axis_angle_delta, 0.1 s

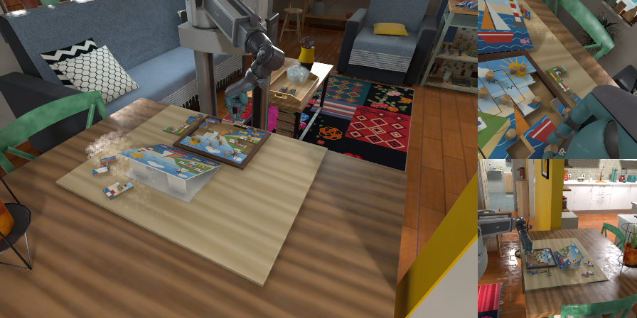R 434 276 84, 2 0 -100, 26 -96 0, 0, tips 15 40 122, 19 62 123, 6 37 87, -9 31 78, -19 32 70. Base. Camera 1255 635 596, -72 -30 -63, -39 92 0

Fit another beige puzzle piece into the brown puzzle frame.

position: -0.3 0.8 -1.0; rotation: 0.02 0.15 -0.99 5.1; thumb: 0.0 0.6 -0.2; index: -0.1 -0.3 0.0; middle: 0.0 0.0 0.0; ring: 0.0 0.0 0.0; little: 0.0 0.0 0.0
base: 0.0 0.0 0.0
